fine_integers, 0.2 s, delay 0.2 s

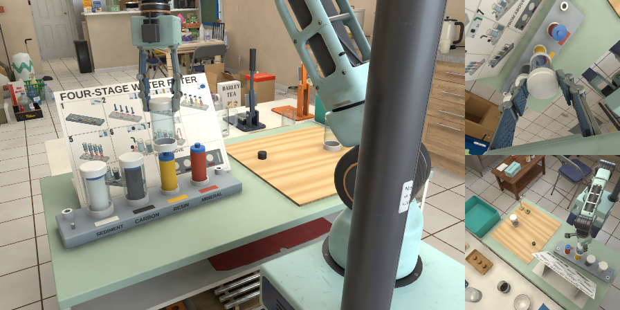R 514 168 260, -12 8 -99, -58 -81 1, 54. Base. Camera -300 415 483, 81 -43 -39, -47 -88 -2
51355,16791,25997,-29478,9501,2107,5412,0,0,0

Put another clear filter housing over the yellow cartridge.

51267,16831,22590,-29483,9511,2113,4491,1,4,0
